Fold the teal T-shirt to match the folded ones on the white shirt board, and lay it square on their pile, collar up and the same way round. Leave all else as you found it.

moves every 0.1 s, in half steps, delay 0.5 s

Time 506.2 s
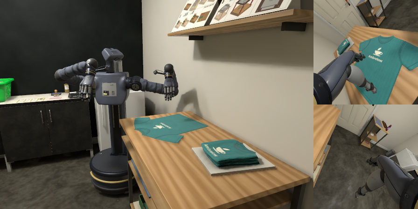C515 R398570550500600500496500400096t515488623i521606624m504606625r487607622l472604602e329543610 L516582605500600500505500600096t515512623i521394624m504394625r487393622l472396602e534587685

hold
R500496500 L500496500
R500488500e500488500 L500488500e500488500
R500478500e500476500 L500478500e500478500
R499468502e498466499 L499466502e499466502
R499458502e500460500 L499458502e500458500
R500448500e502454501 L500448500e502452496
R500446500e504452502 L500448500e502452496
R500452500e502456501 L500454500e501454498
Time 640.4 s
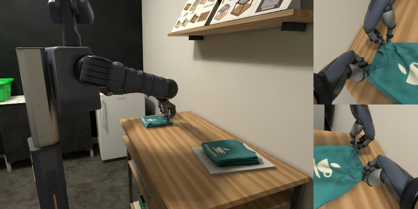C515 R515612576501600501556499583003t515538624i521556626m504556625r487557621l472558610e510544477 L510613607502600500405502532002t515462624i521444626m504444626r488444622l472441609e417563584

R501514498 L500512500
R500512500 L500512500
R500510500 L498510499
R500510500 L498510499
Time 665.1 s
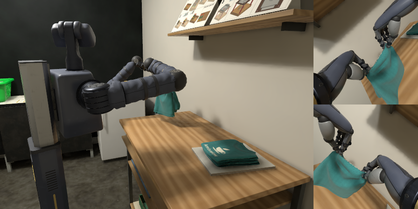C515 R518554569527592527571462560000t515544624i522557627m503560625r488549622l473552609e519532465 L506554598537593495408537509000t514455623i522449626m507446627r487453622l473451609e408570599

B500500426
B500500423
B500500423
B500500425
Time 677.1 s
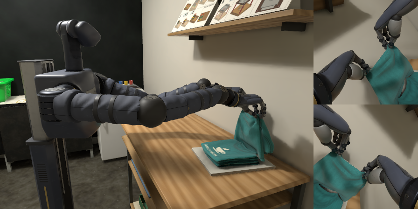C515 R602568453554583514580445523000t514545624i522557627m503560625r488549622l473552609e493545391 L602568485558579482430560538000t513455623i522450626m507446627r487453622l473451609e491574534

R486510498498494504500 L480510496
R487510494500494504500 L482508497500498504500
R488508497501494503500 L484508497500496504500
R488508497499496502500 L484508497500496504500
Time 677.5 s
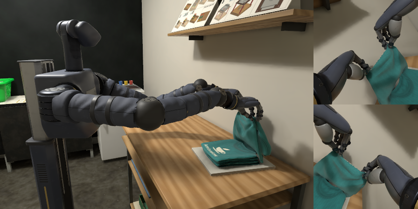C515 R598571452550585516580447529000t514545624i522557627m503560625r488549622l473552609e491546387 L597571484554583485426556537000t513455623i522450626m507445627r487453622l473451609e489578536

R490508498499496502500 L486506496500498504500
R492506499499496502500 L487504499e500498511
L492504499e502496512
hold
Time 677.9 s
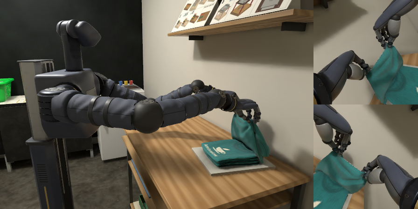C515 R595573452548586519579449533000t514545624i522557627m503560625r488549622l473552609e490546384 L593573483552584486423553535000t513455623i522450626m507445627r487453622l473451609e488580537

hold
hold
hold
R494502499500498500500 L494502499501498503500
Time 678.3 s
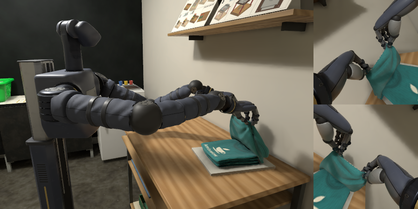C515 R593575452546586519579450535000t514545624i522557627m503560625r488549622l473552609e490546382 L590574483550585487422552535000t513455623i522450626m507445627r487453622l473451609e487581538

R487506499499498502500 L486506498
R485510495500496504500 L482508497499498502500
R485510495 L480510496498498504500e494506513
R482510497499496502500 L477512497500498504500
R480514496498496504500 L477512497500498504500
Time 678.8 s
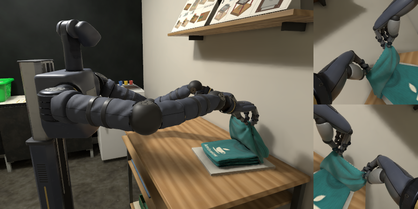C515 R593575452546586519579450535000t514545624i522557627m503560625r488549622l473552609e490546382 L590575483550586487421551535000t513455623i522450626m507445627r487453622l473451609e487581538

R478514495498496504500 L476514496500496504500
R478516495500494504500 L474516495500496504500
R476518496500494504500 L472518494499496506500
R476518494498494504500 L472518494499498506500
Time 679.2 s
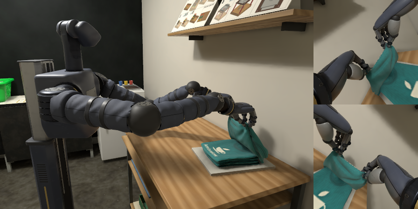C515 R589577451544587520579452537000t514545624i522557627m503560625r488549622l473552609e488546379 L585577482548587488419549533000t513455623i522450626m507445627r487453622l473451609e486583540

R474520495498494504500 L470520494499498506500
R472520494500496504500 L470522494499496506500
R472524494499498506500 L470522494499496506500
R472524494498496506500 L468522493
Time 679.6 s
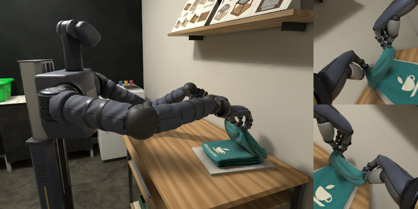C515 R585580450541589521579454540000t514545624i522557627m503560625r488549622l473552609e487547375 L580580481546588489417547531000t513455623i522450626m507445627r487453622l473451609e484586541

R472526494498496504500 L470524494500498504500
R472526494500498504500 L472526494499496506500
R475524493500498504500 L473526493498496506500
R476524494498496504500 L475526493498498506500
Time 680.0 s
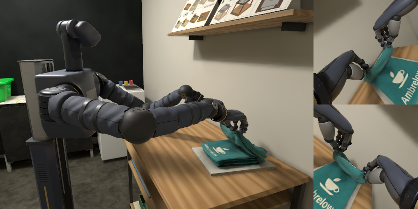C515 R579585449538590522579456543000t514545624i522557627m503560625r488549622l473552609e484549372 L574585480542590489415543529000t513455623i522450626m507445627r487453622l473451609e481590541

R480526496498498504500 L476524494499498506500
R482524497500498504500 L477524497500498504500
R482522497500498504500 L480524496500498504500
R482522497498498504500 L482524497
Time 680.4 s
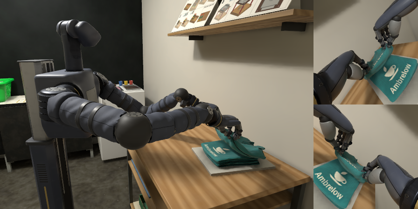C515 R573590448534591522580459544000t514545624i522557627m503560625r488549622l473552609e482551368 L568590479539592489413540527000t513455623i522450626m507445627r487453622l473451609e478595541

R486522498498498504500 L485520495498500504500
R488520497498500504500 L486520498498500504500
R490516498498500504500 L488518497498498504500
R492514499 L490516498
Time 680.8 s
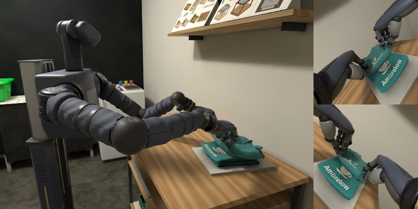C515 R569596447531592522580462546000t514544624i522557627m503560625r488549622l473552609e480553366 L563596477536593489411537526000t513455623i522450626m507445627r487453622l473451609e475598541

R494508499 L494508498
hold
hold
R500500500
